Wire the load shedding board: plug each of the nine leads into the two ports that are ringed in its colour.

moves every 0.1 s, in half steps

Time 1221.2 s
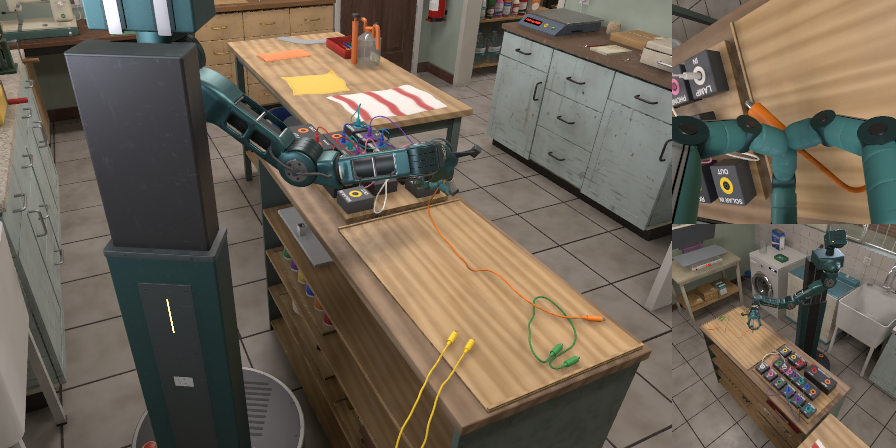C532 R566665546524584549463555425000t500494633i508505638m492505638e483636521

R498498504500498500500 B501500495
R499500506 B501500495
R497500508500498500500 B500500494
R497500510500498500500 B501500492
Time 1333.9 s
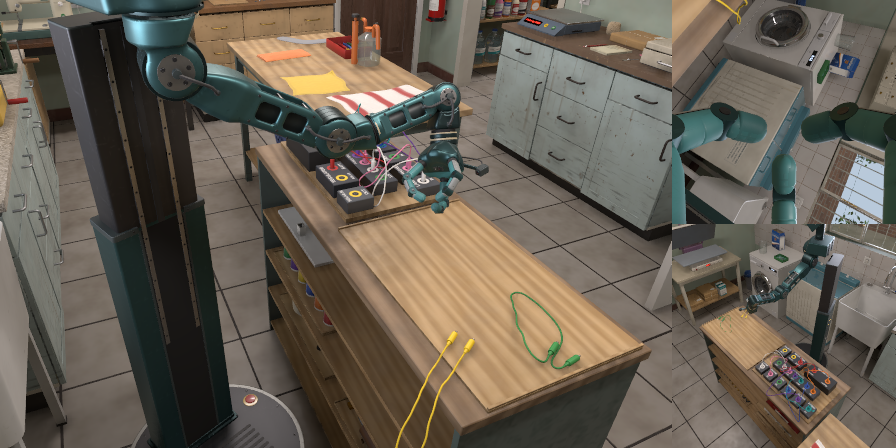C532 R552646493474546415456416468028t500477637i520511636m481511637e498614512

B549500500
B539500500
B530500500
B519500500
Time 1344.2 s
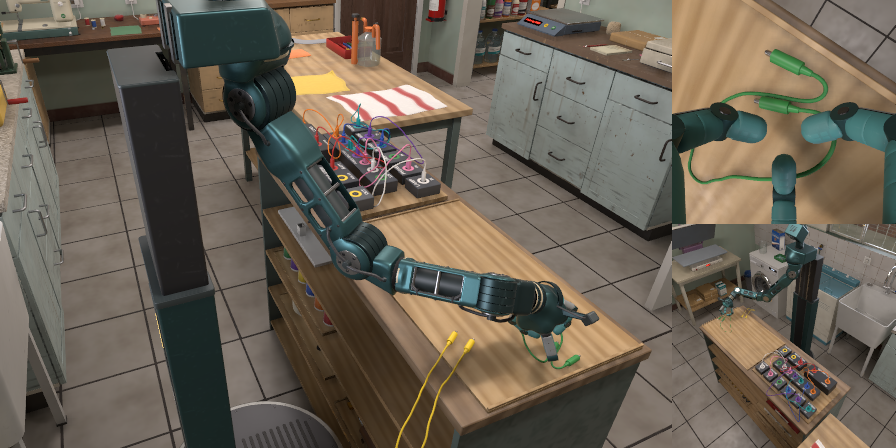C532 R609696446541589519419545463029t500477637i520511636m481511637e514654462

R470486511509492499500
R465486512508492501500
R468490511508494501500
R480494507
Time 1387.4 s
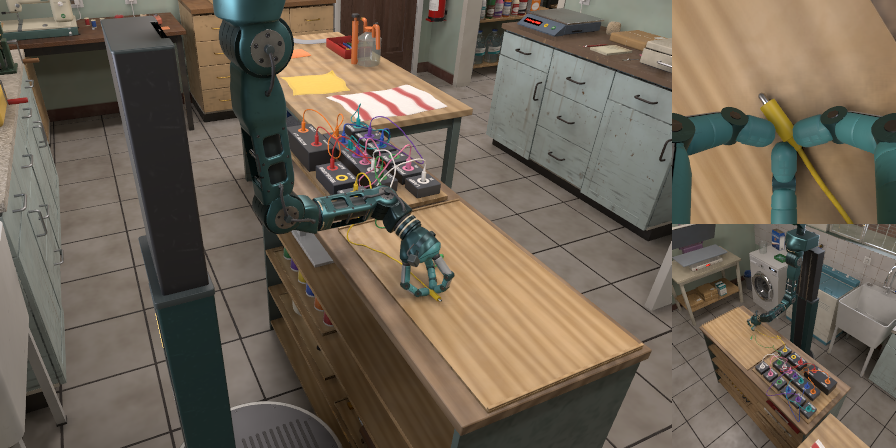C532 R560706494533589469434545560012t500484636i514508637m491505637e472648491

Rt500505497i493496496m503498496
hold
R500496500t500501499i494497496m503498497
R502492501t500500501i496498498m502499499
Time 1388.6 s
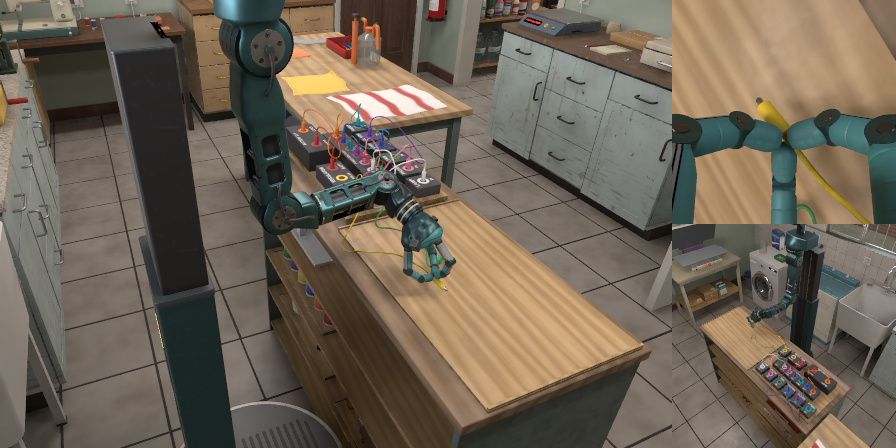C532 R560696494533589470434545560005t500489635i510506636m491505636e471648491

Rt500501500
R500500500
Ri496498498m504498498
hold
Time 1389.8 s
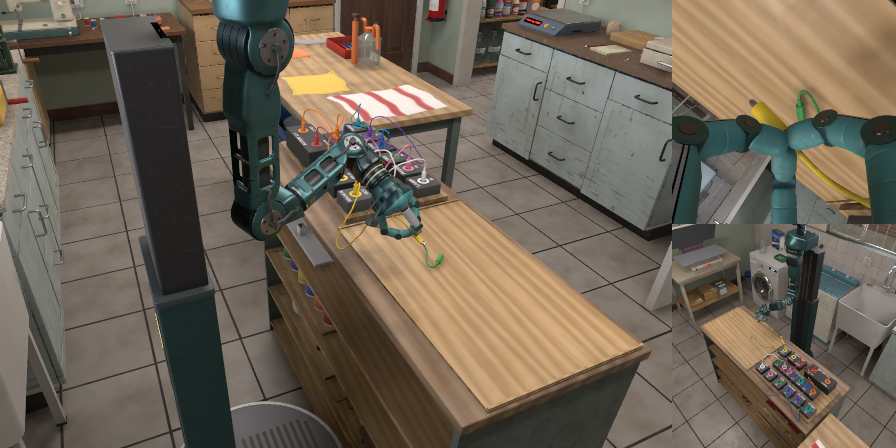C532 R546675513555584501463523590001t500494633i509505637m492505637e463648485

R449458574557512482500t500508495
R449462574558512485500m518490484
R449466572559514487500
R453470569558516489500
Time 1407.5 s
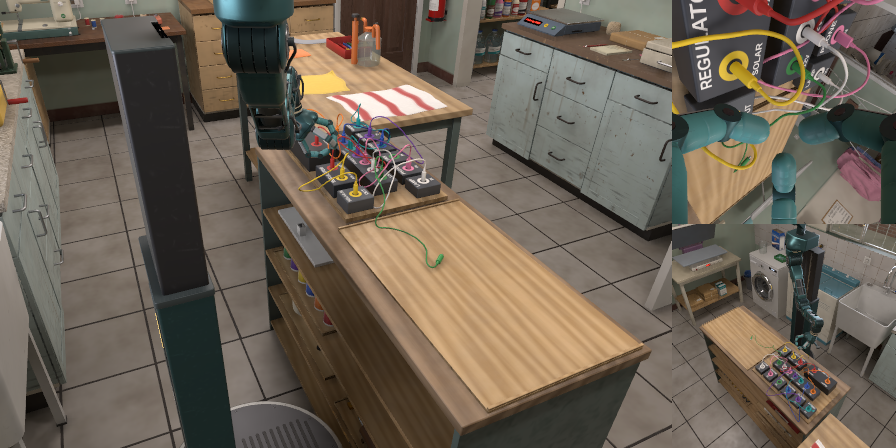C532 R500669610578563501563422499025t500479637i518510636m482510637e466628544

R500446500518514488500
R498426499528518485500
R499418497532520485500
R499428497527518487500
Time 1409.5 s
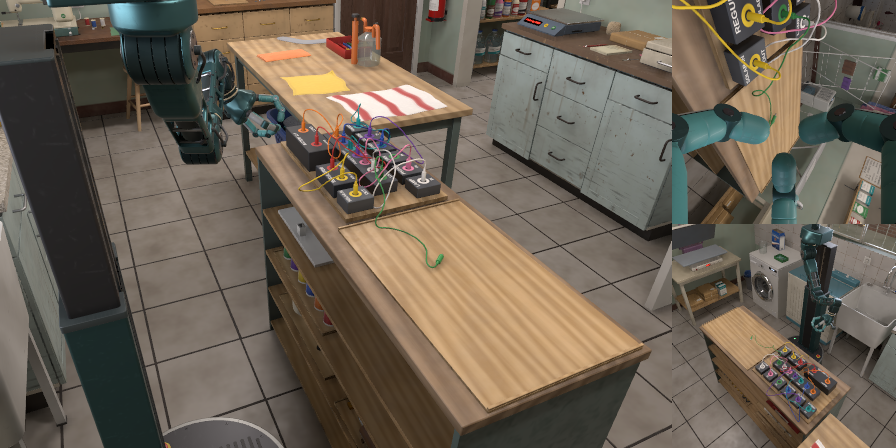C532 R461647592586551502549419467025t500479637i518510636m482510637e427629526

B457500500
B468500500
B481500500
B494500501
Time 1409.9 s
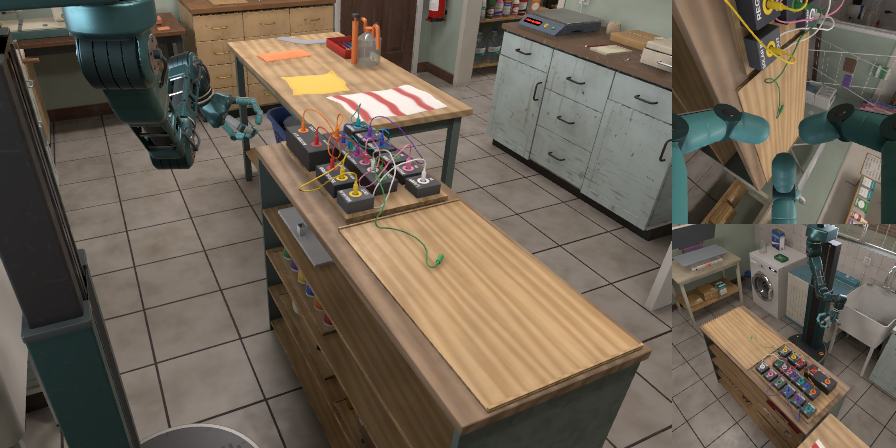C532 R449647587586551502549419467025t500479637i518510636m482510637e414629520

B501500506
B502500515
B501500526
B501500535
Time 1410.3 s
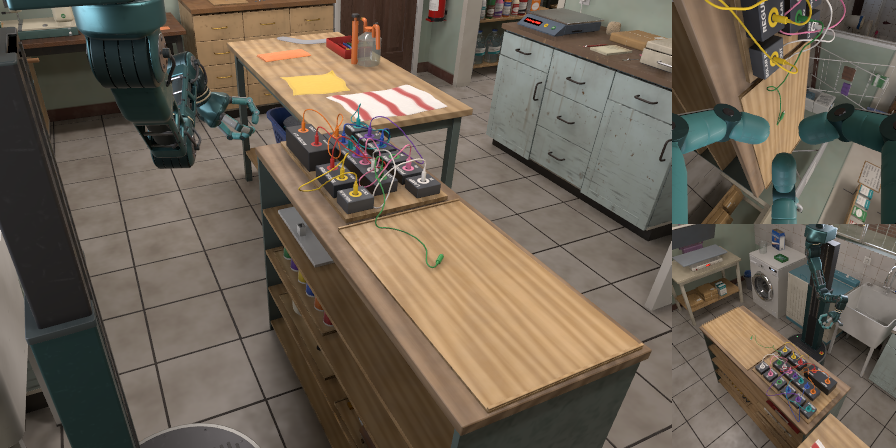C532 R445647591585552506551420470025t500479637i518510636m482510637e412629521

R490496498 B502500543
B502500550
B502500556
R503502502 B503500562
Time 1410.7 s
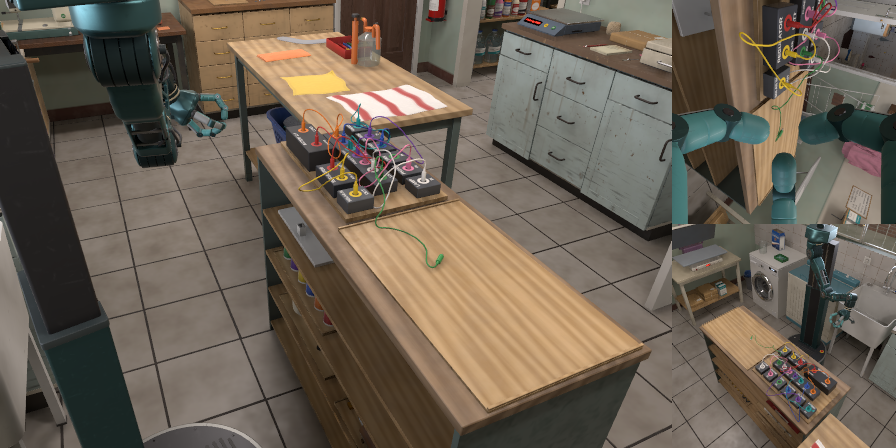C532 R423647596583552520555420478025t500479637i518510636m482510637e403629523

B504500568
B504500573
B503500577
B503500578
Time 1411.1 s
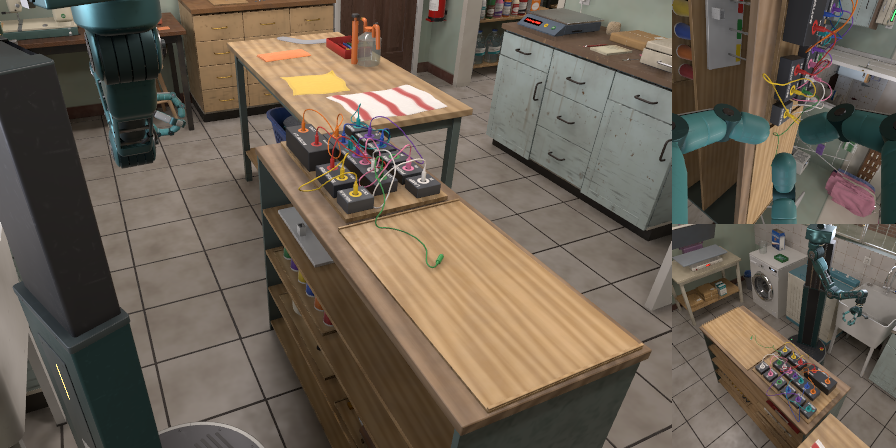C532 R392647599577552538559419491025t500479637i518510636m482510637e390629523

B504500581
B504500581
B504500581
R500500500 B504500580
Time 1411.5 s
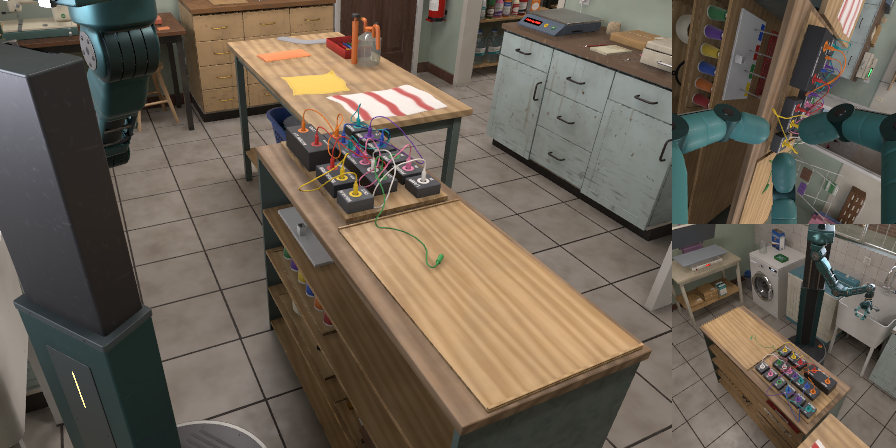C532 R360647594565552556559420505025t500479637i518510636m482510637e375629519

B504500577
B504500574
B503500568
B503500563
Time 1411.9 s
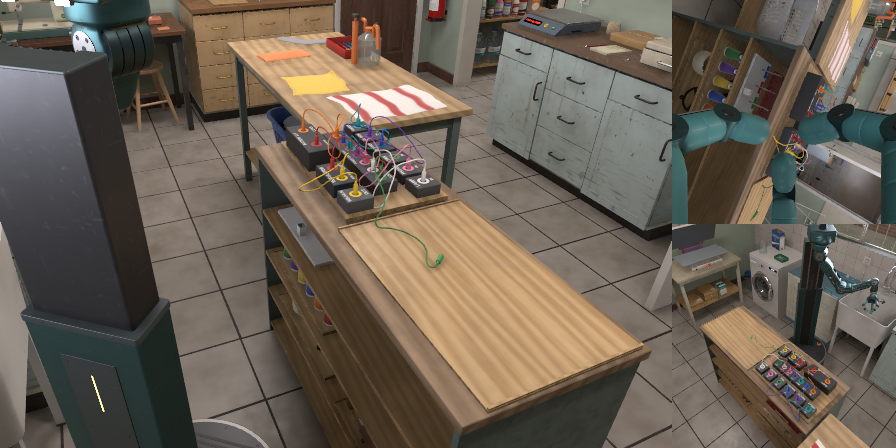C532 R332647583552552568556419518025t500479637i518510636m482510637e363629513

B503500557
B503500550
R502500502 B502500543
B501500534
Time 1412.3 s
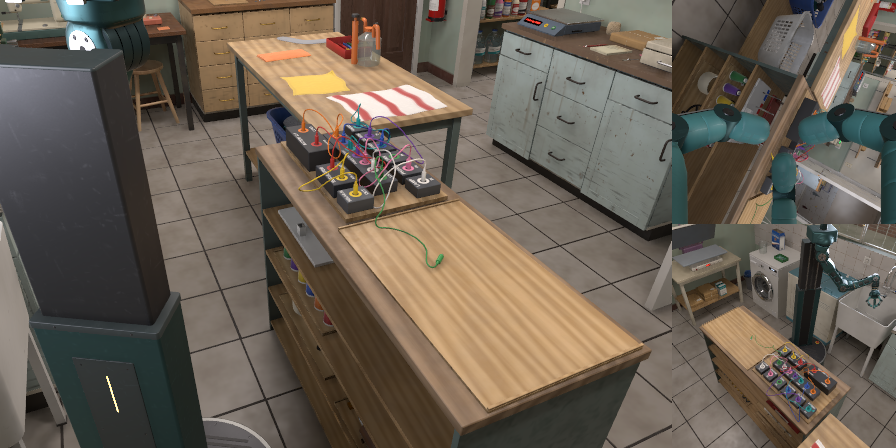C532 R315647573541552575553419526025t500479637i518510636m482510637e356629508

B501500525
B501500516
R504500502 B501500507
B505500501
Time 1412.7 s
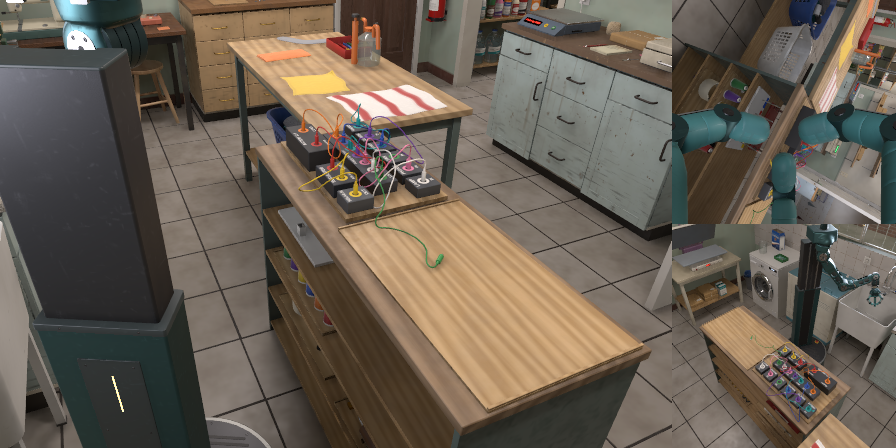C532 R311647569538551577552419528025t500479637i518510636m482510637e354629505

B515500499
R500500504 B527500500
B538500501
B548500501
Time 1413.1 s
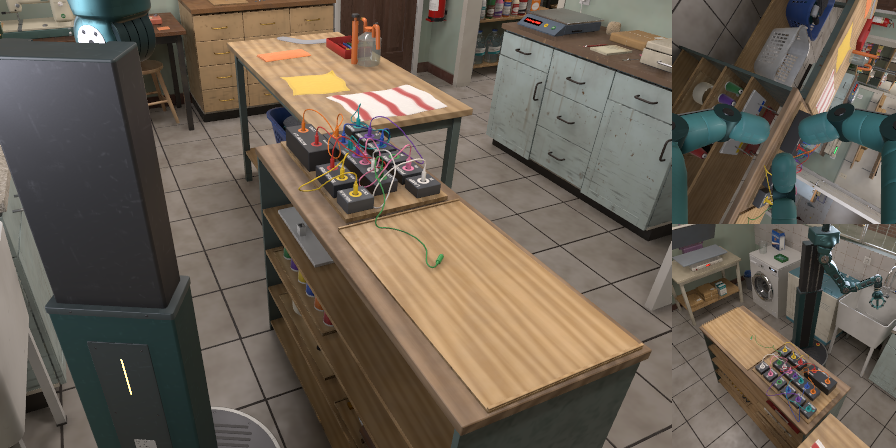C532 R312647582538551577552419528025t500479637i518510636m482510637e355629516

B556500501
B561500501
B563500500
B564500500
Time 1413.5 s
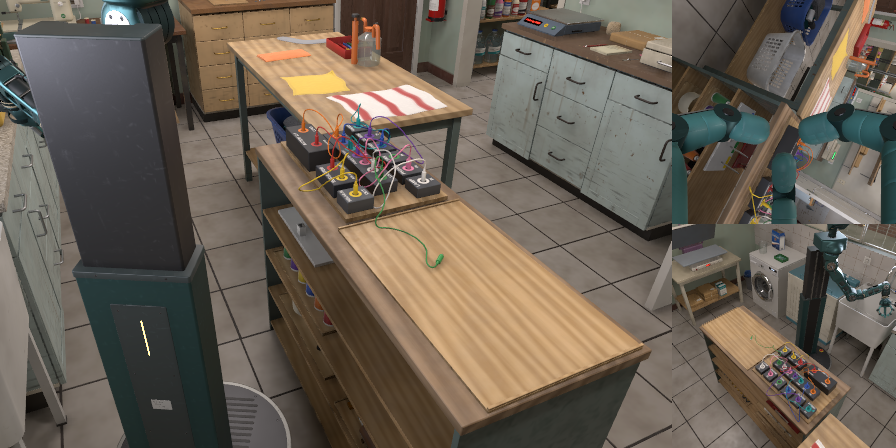C532 R314647610538552577552420528025t500479637i518510636m482510637e356629542

B561500500
B557500500
B550500500
B541500500
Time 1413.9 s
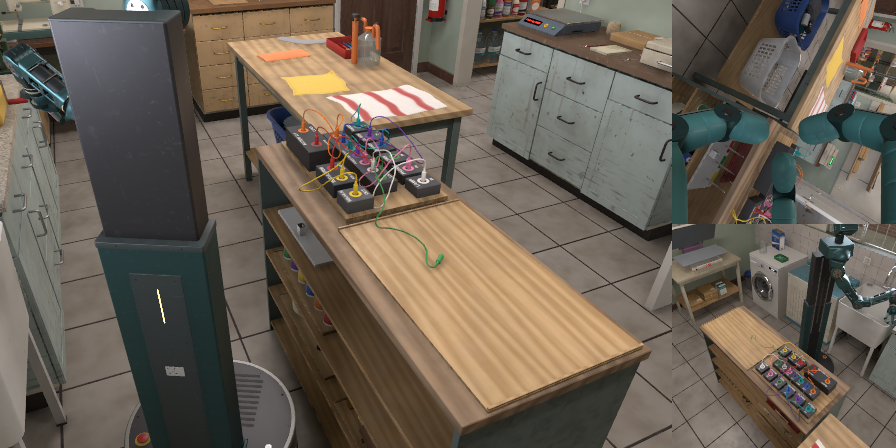C532 R315647634538552577552420529025t500479637i518510636m482510637e358629567

B530500500
B518500500
B507500499
B501500495
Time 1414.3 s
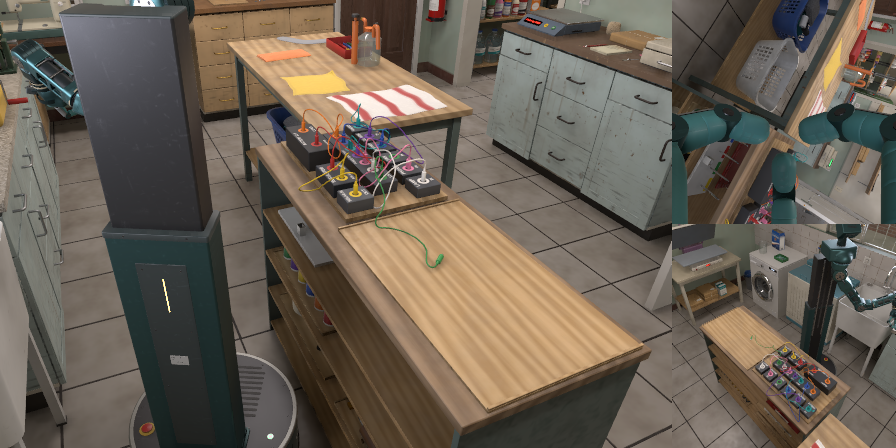C532 R315647641538552577552420529025t500479637i518510636m482510637e358629576

B501500486
B503500476
B504500466
R503502510 B505500459
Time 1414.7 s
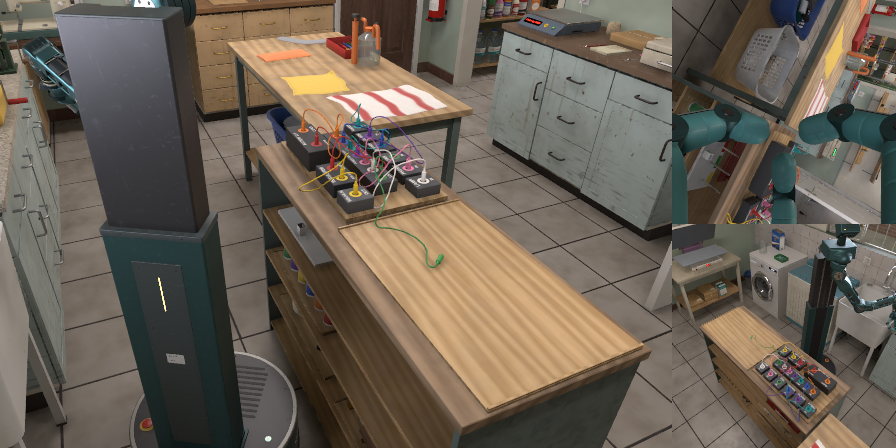C532 R324647648544552574554419524025t500479637i518510636m482510637e361629580

B506500452
B507500445
R501498498 B507500438
B508500433
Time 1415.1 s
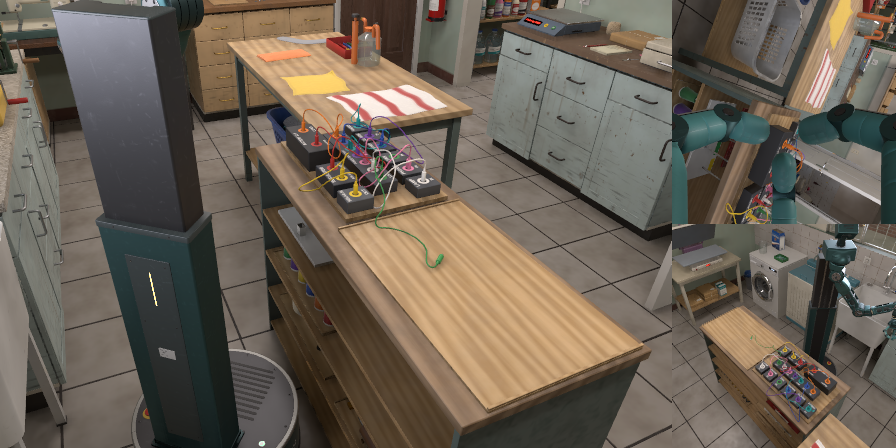C532 R346647664556551565558419514025t500479637i518510636m482510637e370629590

B508500429
B509500425
B509500422
R502500499 B510500419
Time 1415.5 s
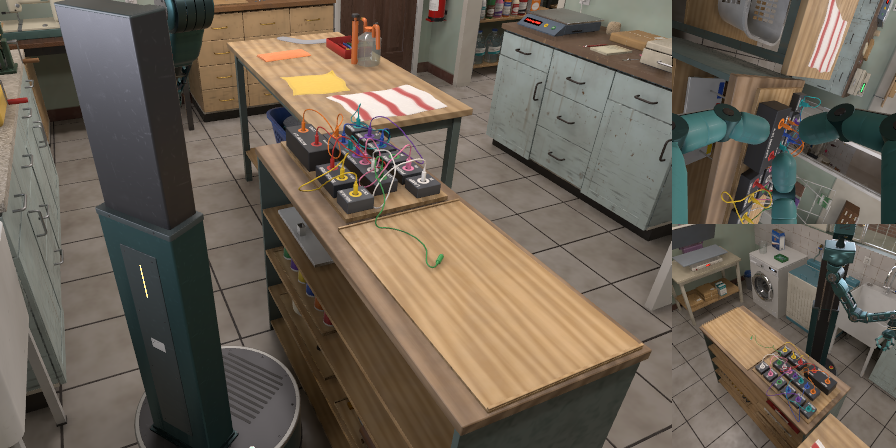C532 R378647679569552550559420501025t500479637i518510636m482510637e384629601

B510499419
B510499418
B509499420
B509499423
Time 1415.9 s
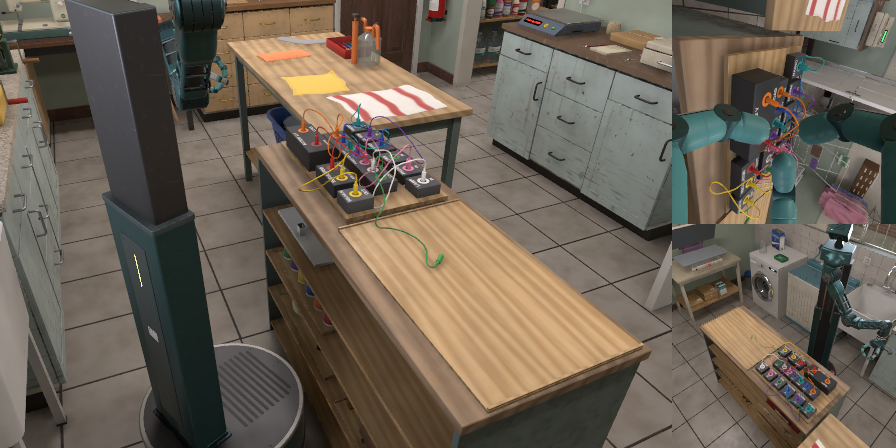C532 R415647686580552532558420486025t500479637i518510636m482510637e402629609

B509499426
B508499430
B508500435
B507500442
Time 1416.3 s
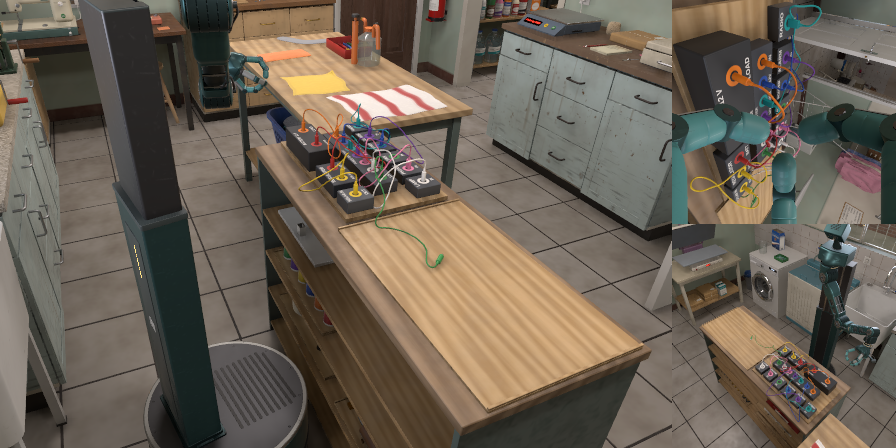C532 R447647684584552515554420474025t500479637i518510636m482510637e418629612

B506500449
B505500456
R496500500 B505500463
B504500472
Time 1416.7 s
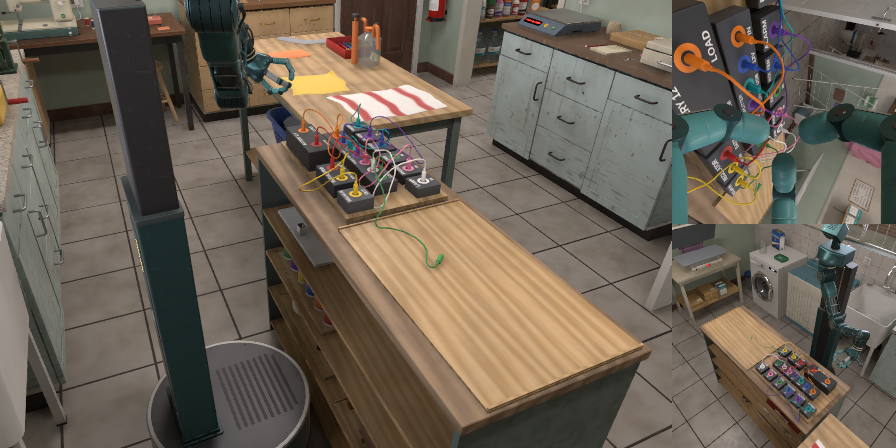C532 R466647680586552504550420468025t500479637i518510636m482510637e429629612

B502500481
B501500490
R496498500
hold
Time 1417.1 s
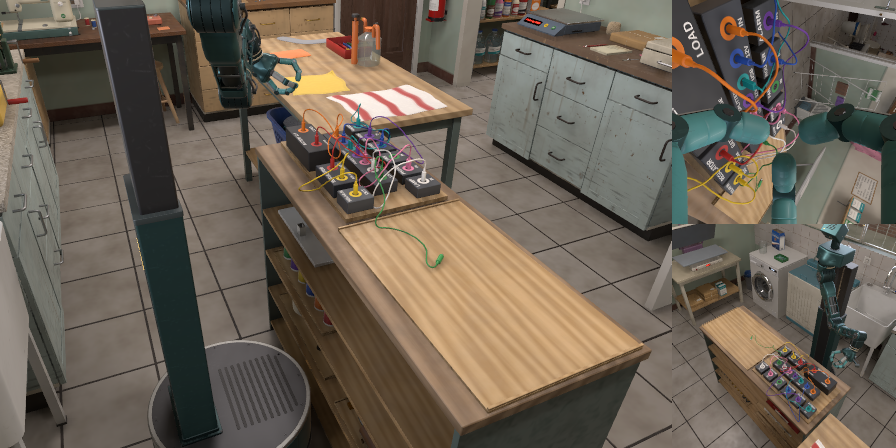C532 R470647679586552501549420466025t500479637i518510636m482510637e432629612

hold
hold
hold
R517500474509512499500t500498500i501501500m499501500
R534498447520524499500
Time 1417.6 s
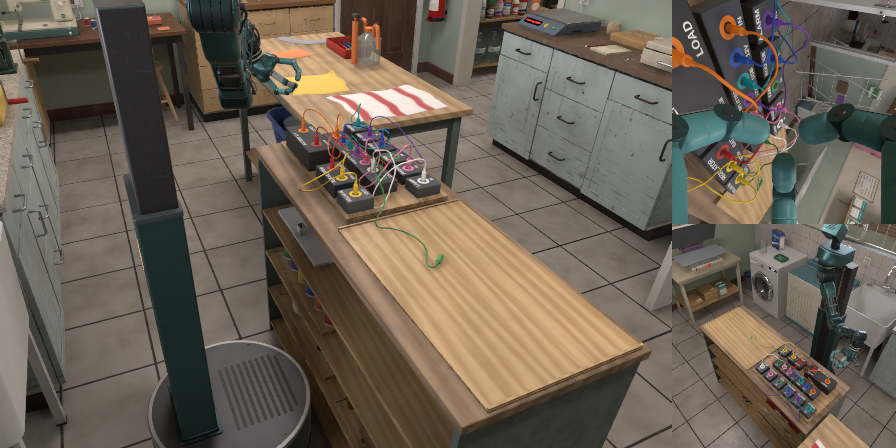C532 R471647677586551500548420463025t500479637i518510636m482510637e432630610

R549498425526532500500
R557496411531536504500
R561496406532536506500
R563498407531534508500
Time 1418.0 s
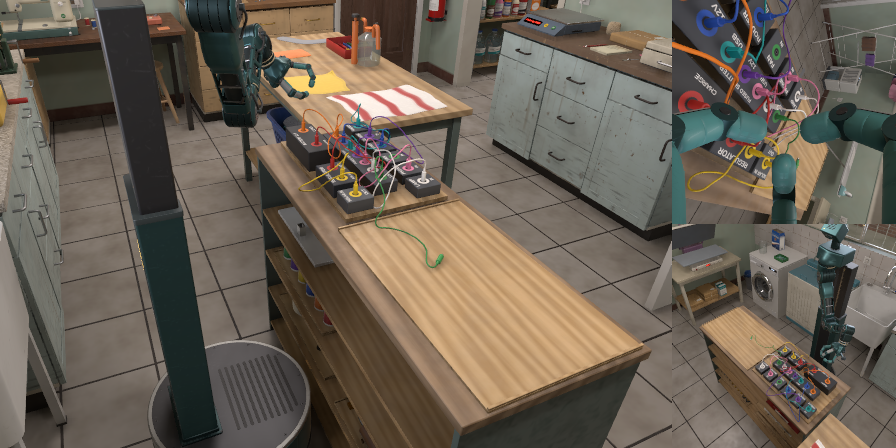C532 R482646658583555490537433435028t500478637i519511636m481511637e438638597

R562498408532532513500
R564498409531530514500
R564498409530530516500
R565498412528530517500
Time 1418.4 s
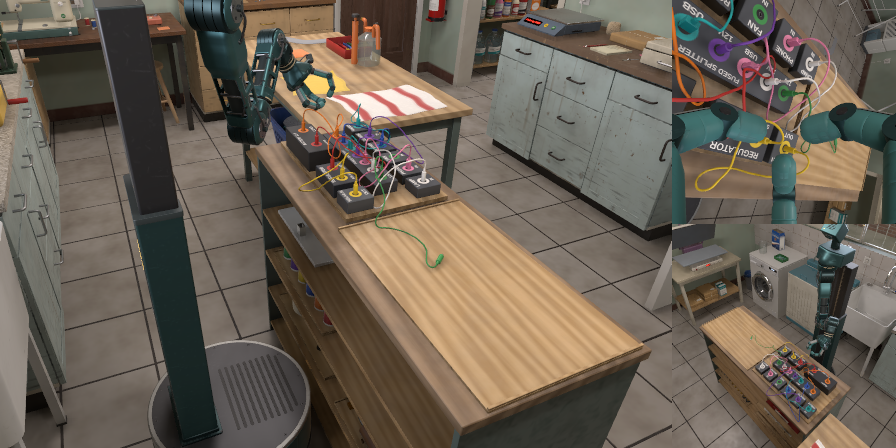C532 R496646638573567487525455414028t500477637i519511637m481511637e443644584

R567498413528530517500
R568500411528530517500
R568502411527528519500
R570502411527528519500
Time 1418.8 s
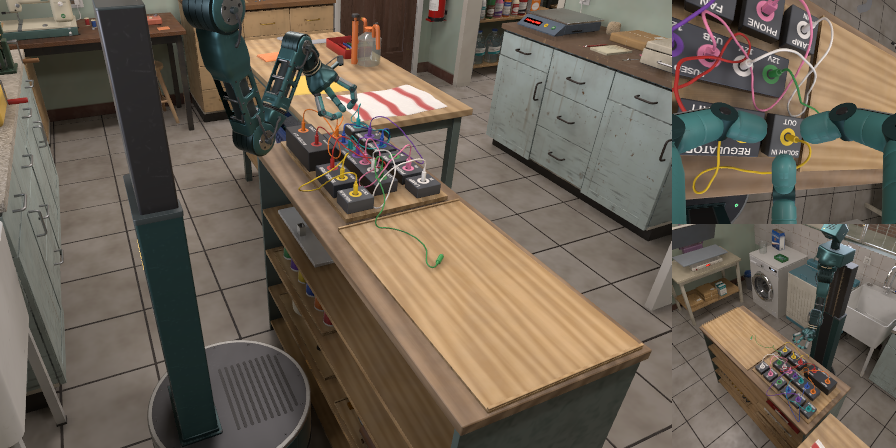C532 R510647619559580488510477403028t500477637i519511637m481511637e449645574

R571506412527526519500
R573508413528522517500
R575510414526520515500
R576514416526520515500
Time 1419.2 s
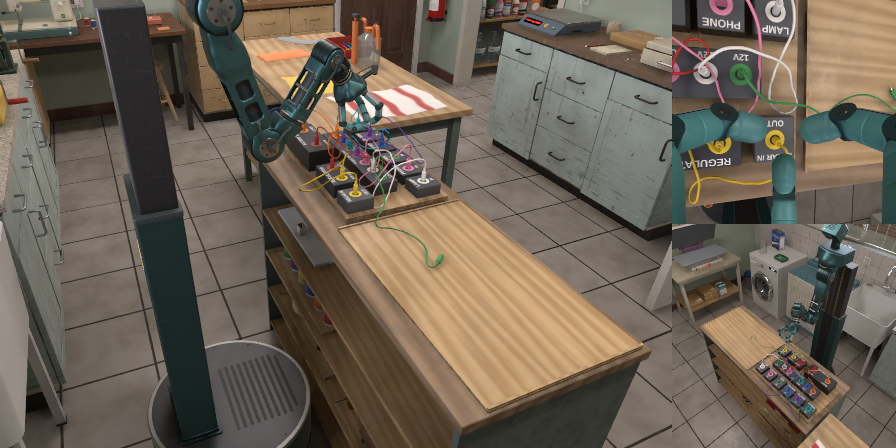C532 R526649600546589497494499400028t500477637i519511637m481511637e456645566

R576516418527520513500
R576518416527520513500
R574522417527520513500
R573526419530522512500
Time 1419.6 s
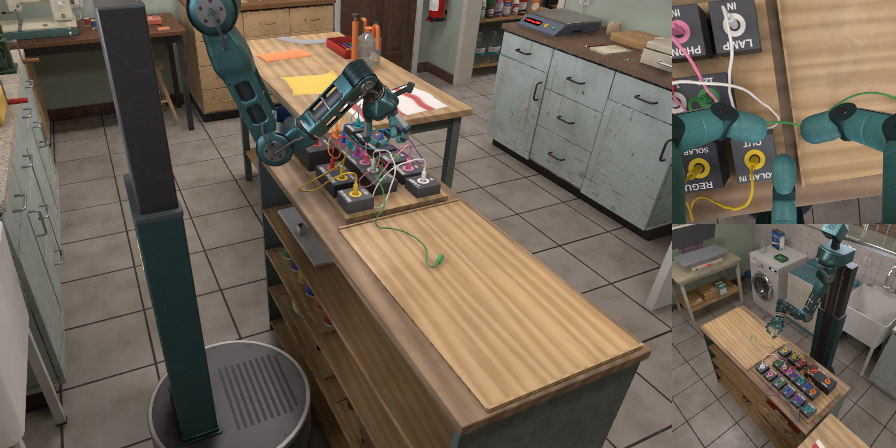C532 R540652584538592508481516403028t500477637i519511637m481511637e465643558

R573534419530526510500
R570540422531530508500
R566548427529534507500
R563556428528536507500
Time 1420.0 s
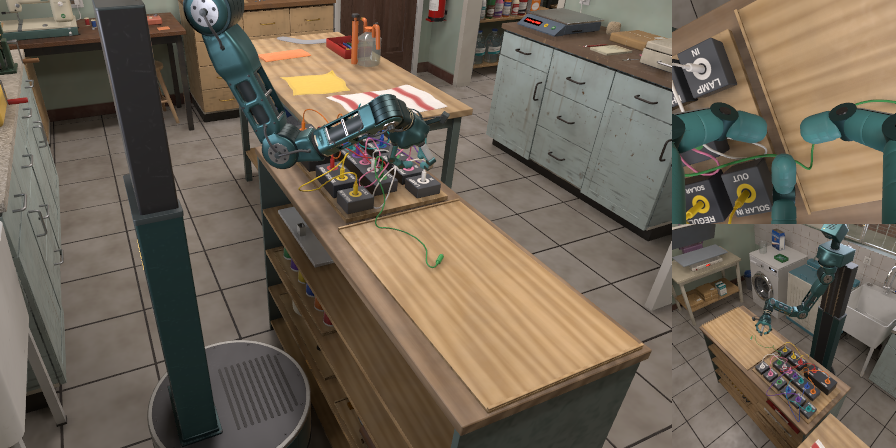C532 R557662565533591525457538418028t500477637i519511637m481511637e470640550

R559566433525538508500
R553570442519536507500
R540564458512530507500
R524554471506522507500
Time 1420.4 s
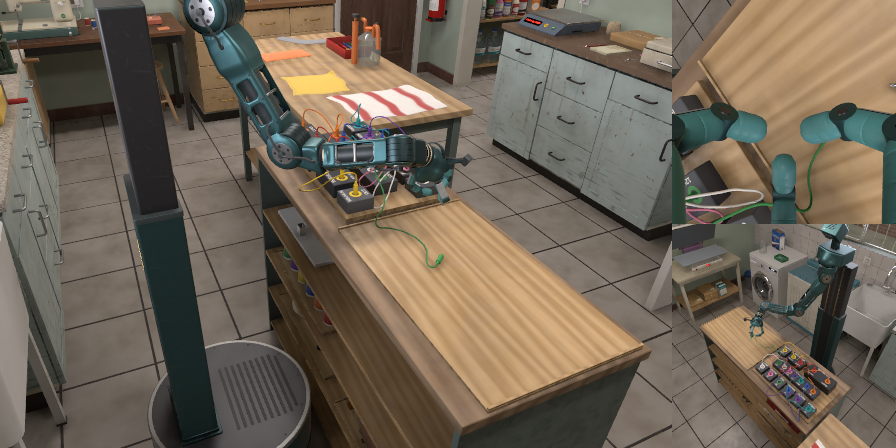C532 R568676552535589530435546439028t500477637i519511637m481511637e474638544

R511530487501512503500
hold
hold
hold
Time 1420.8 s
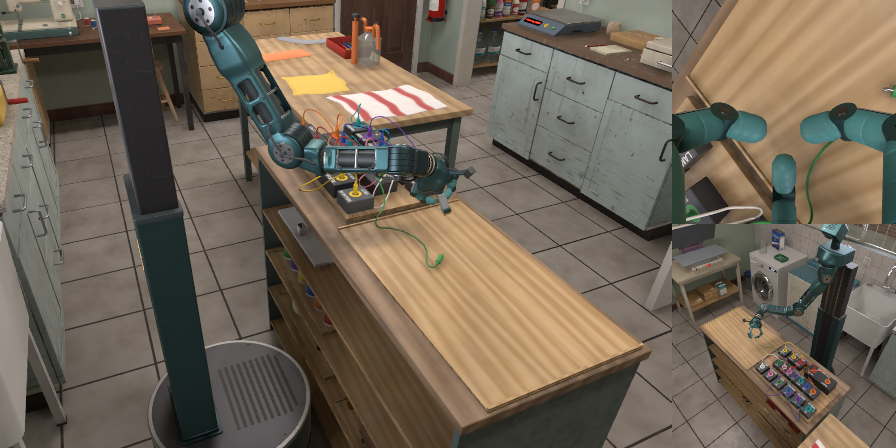C532 R570679550535589529432546443028t500477637i519511637m481511637e475637544

R499502502
R500510500e500508500
R500526500e502524501
R500540500e503536499
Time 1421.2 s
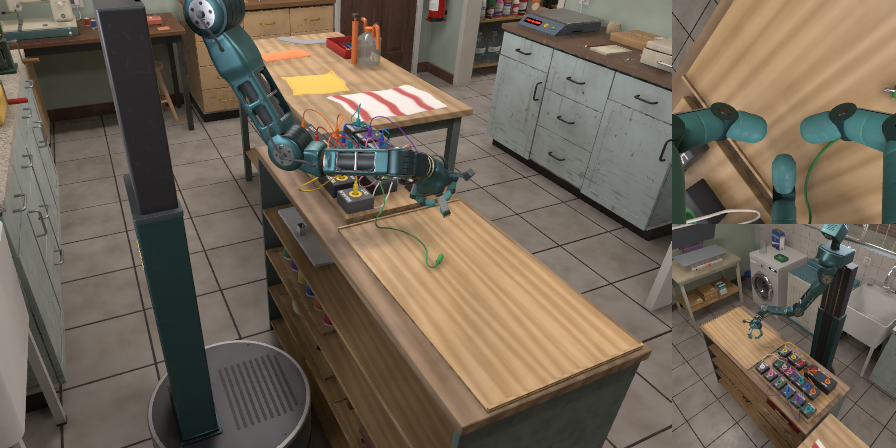C532 R570682551535589529432545443028t500477637i519511637m481511637e475640544

R499550502e500540500
R500544500e500540500
R500542500e500540500
R500538500e503540499
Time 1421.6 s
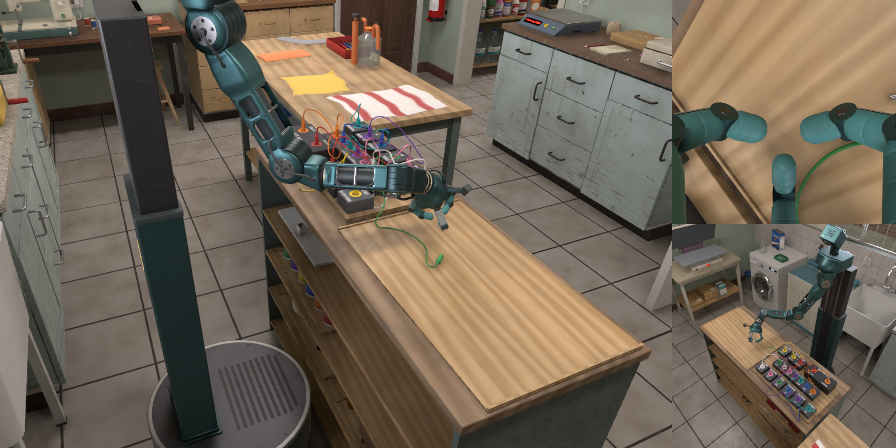C532 R570693551535589529432545443028t500477637i519511637m481511637e475649544

R500538500e502540501
R500532500e500540500
R500520500e500534500
hold
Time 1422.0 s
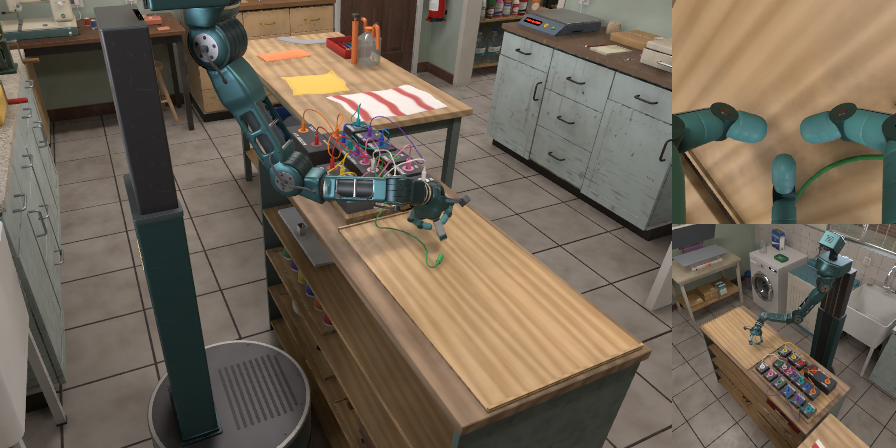C532 R570699551535589529432545443028t500477637i519511637m481511637e475657544

hold
hold
hold
hold
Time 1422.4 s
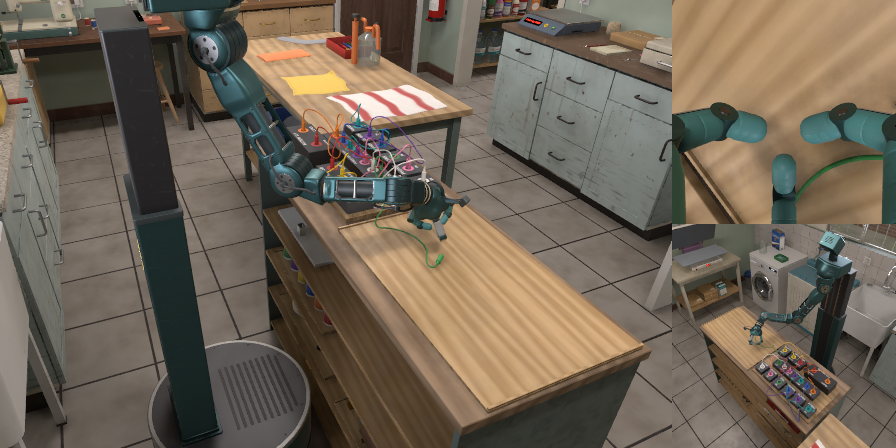C532 R570699551535589529432545443028t500477637i519511637m481511637e475657544

R500520500
R499536502
R497536501502500501500
R498528499
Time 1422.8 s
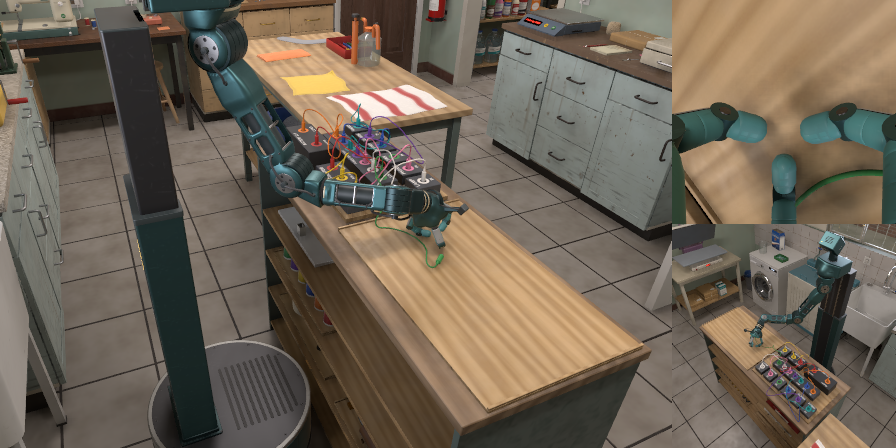C532 R570706551535589530432546443028t500477637i519511637m481511637e475657544

R495516496
R490508492
R481508484i501501501
R470506477
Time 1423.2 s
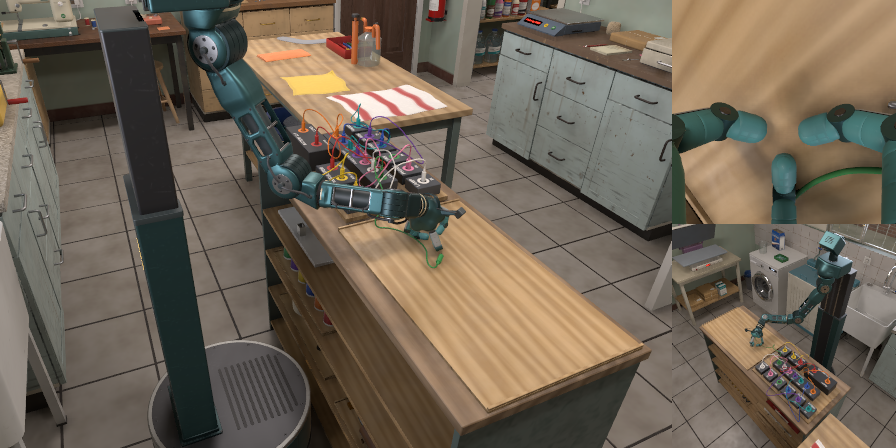C532 R567707548535589530432546443026t500477637i518510635m482510635e474658544

R464506473m498501501
R461506469i503502502
R459506469m497502502
R459506469
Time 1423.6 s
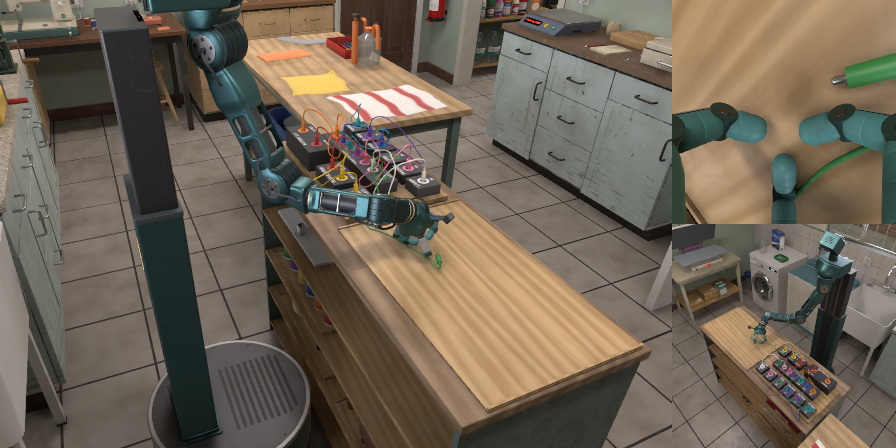C532 R559706542535589529432546443026t500477637i518510636m482511636e468660543

R459506469i503502502
R459508469i503502502m497502502
R460508471
R465506473
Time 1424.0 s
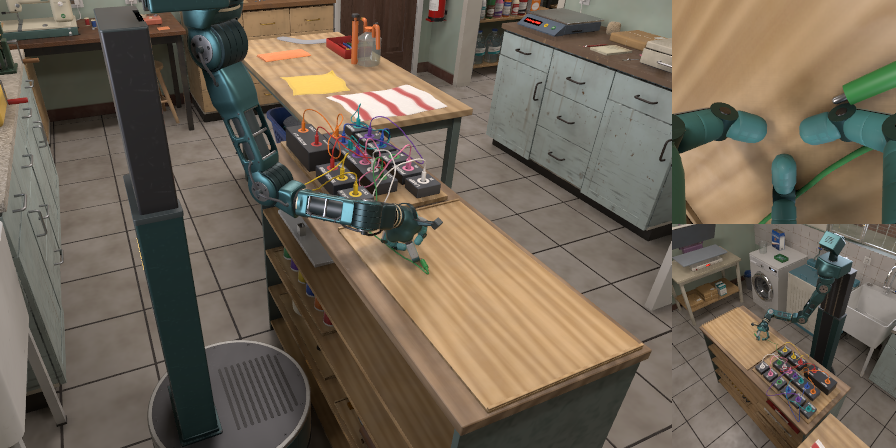C532 R551706536535589530432546443027t500477637i518511636m482511636e462662542

R479498483i504502503
R494488493m497502503
R508470490
R521454480i499500499m501499499
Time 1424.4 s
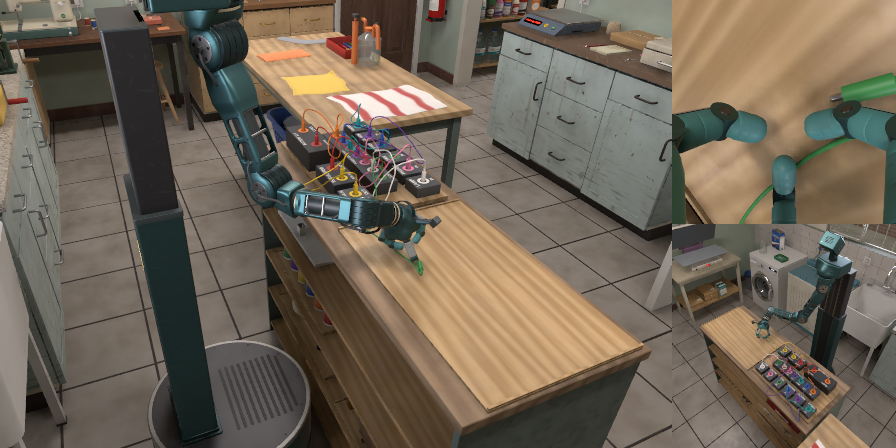C532 R551702533535589530432546443032t500477637i522513638m478512638e462662541

R537454465i498499498
R551464453
R553482448i498499499
R547496452
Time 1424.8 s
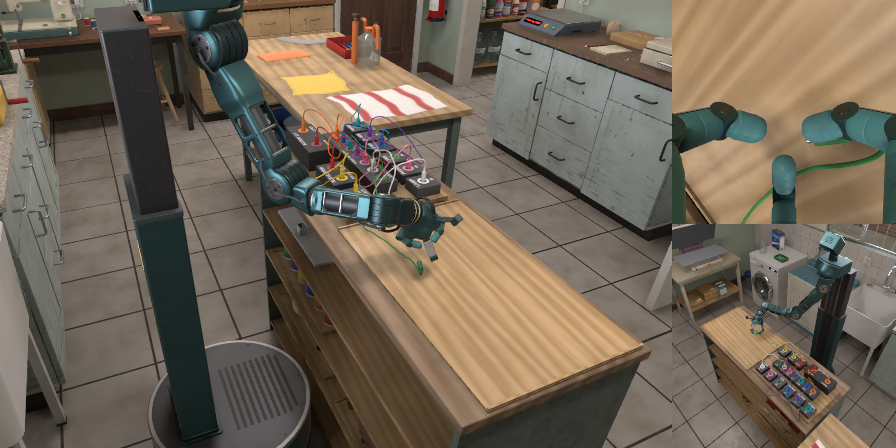C532 R561696523535589530431546443029t500477637i520511637m480512637e473656533

R529500471
R508500490
R497500501498500499500
hold
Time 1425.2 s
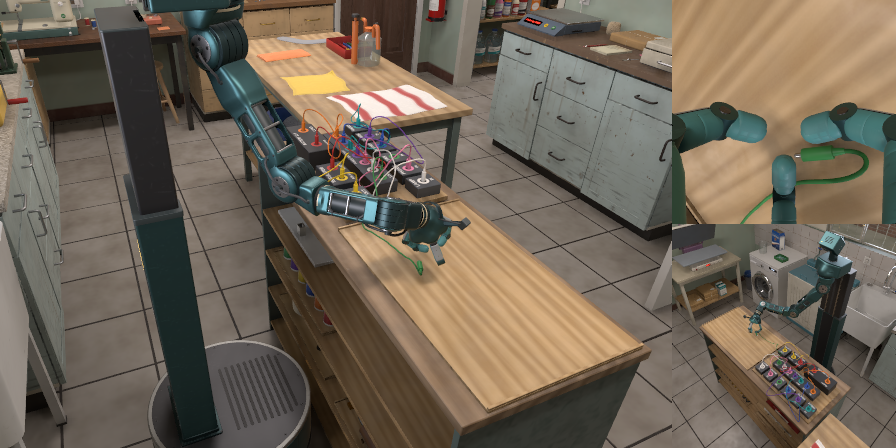C532 R563696520535589529432546443029t500477637i519511636m480512637e476652530

R498498499500498500500t500497500i503502500m498501500
R491490490500488500500t500493500i507504500m494503500
R479480483499474502500
R468472477499464502500
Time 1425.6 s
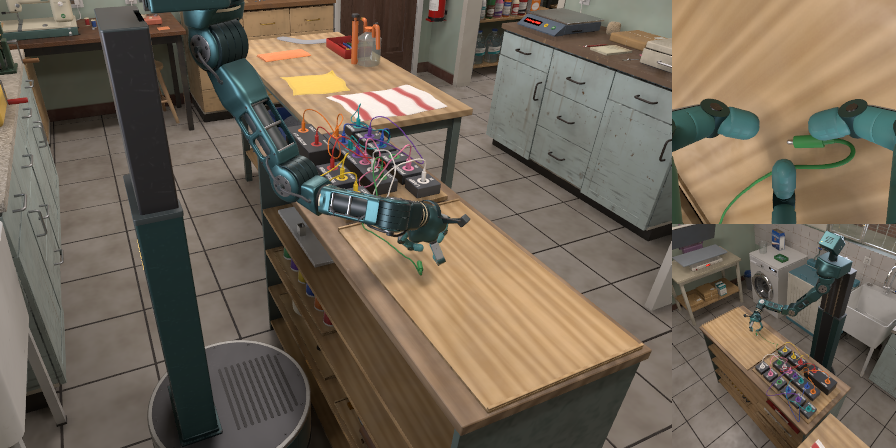C532 R560693518530589533440545434041t500471637i525514636m475514637e478650527

R462472472500458500500
R464476473501462498500
R470482477502472501500
R484492487501486503500
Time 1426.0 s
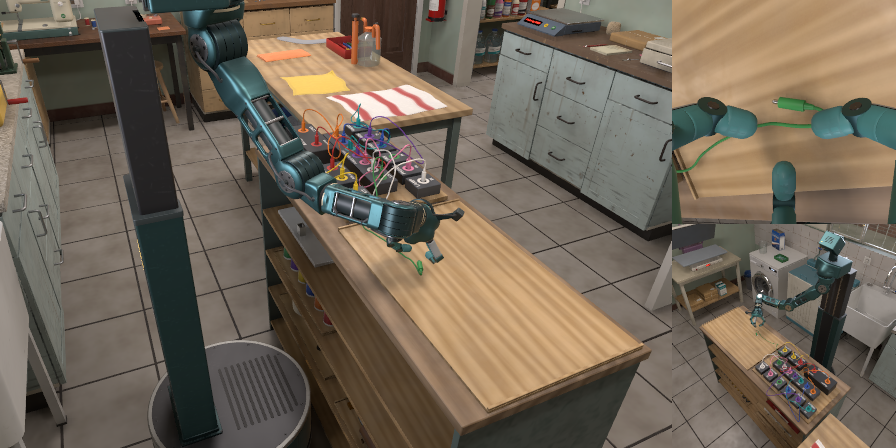C532 R553688513522589540458546422043t500470637i526515637m474515637e482643519

R494498498
R499500502500500500500
hold
R500502500
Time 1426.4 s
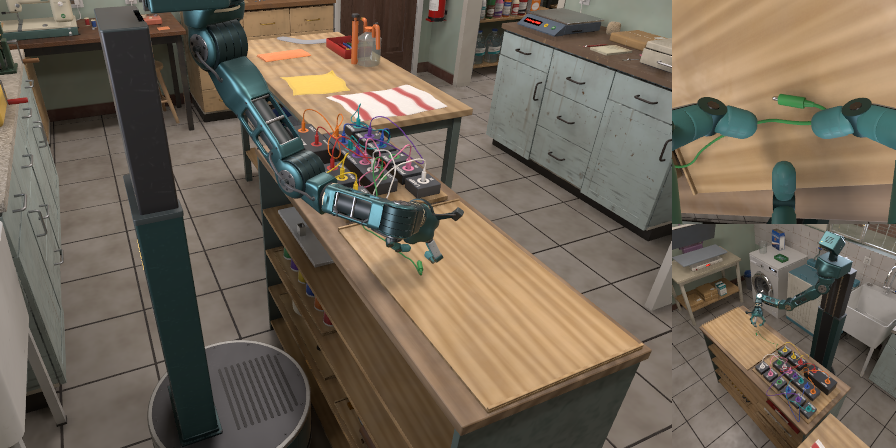C532 R552688513521589540458546422043t500470637i526515637m474515637e482643518

R500510500e500512500
R500524500e500526500
R500536500e500536500
R500534500e500536500
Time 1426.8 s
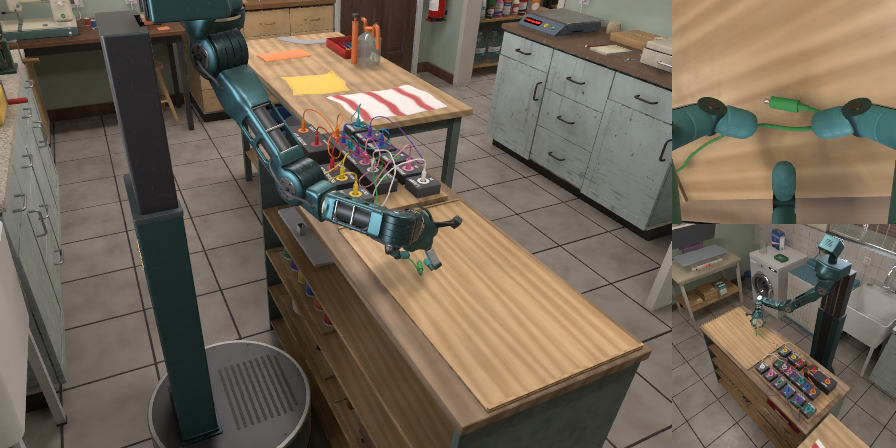C532 R552694513521589541458546422043t500470637i526515637m474515637e482647518

R500520500e500524500
R500506500
hold
hold
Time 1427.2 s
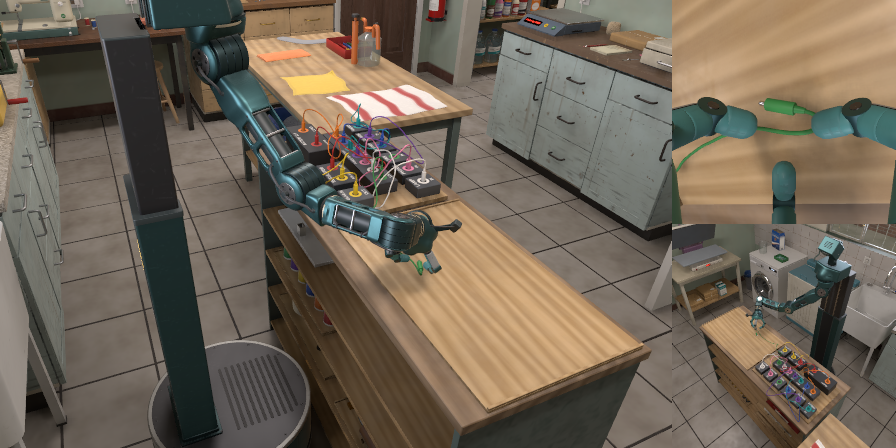C532 R552696513521589540458546422043t500470637i526515637m474515637e482650518

hold
R505518509
R511532515
R511534515498500499500
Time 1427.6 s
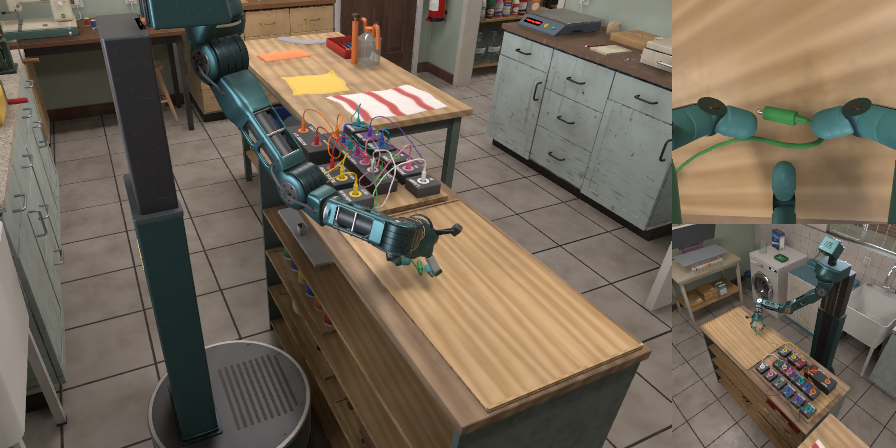C532 R554700515521589540458546422043t500470637i526515637m474515637e483650519

R509528510
R504522506
R506518502500500500500t500504500i497499500m503498500
R504514500t500506500i496497500m505497500
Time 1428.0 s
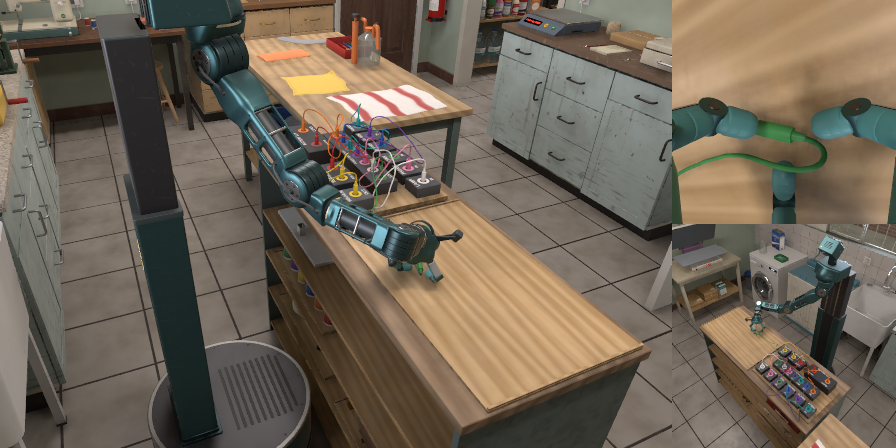C532 R555705516521589540458545421040t500472637i525515637m475514637e484649519

R504508500
R504504500t500504500i496497500m504498500
R503504499t500499499i499499499m501499499
R502504501t500501498i496498498m504498498
